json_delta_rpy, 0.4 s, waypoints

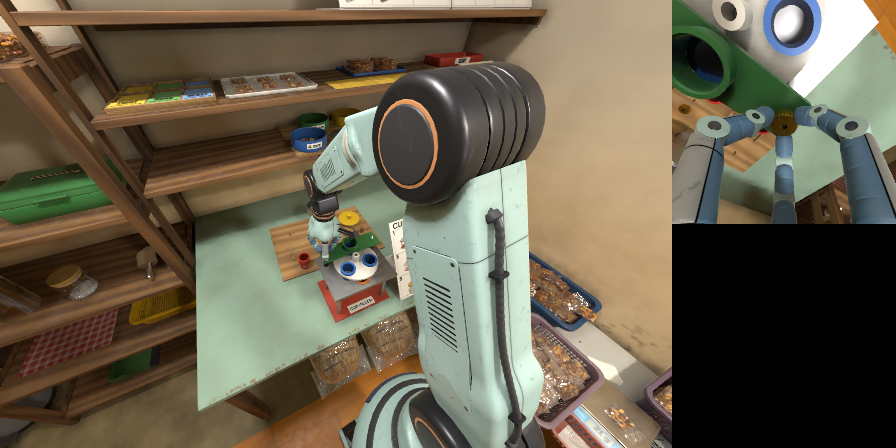R 460 26 1033, 2 1 -100, -17 99 1, 22, tips 0 -19 147, 17 9 146, -16 9 146. Base. Head -24 44. Camera 43 176 1576, 65 -30 -70, -41 -91 0

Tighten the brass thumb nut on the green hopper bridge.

{"arm": {"position": {"x": 0.0, "y": -0.5, "z": -0.3}, "rotation": {"roll": 0.3, "pitch": 1.0, "yaw": -51.0}, "grip": 0.04, "thumb": {"thumb_x": 0.0, "thumb_y": 16.0, "thumb_z": -7.0}, "index": {"index_x": -17.0, "index_y": -10.0, "index_z": -9.0}, "middle": {"middle_x": 15.0, "middle_y": -8.0, "middle_z": -8.0}}, "base": {"forward": 0.0, "left": -0.1, "turn_left": 0.0}, "head": {"pan": 0.1, "tilt": 0.0}}
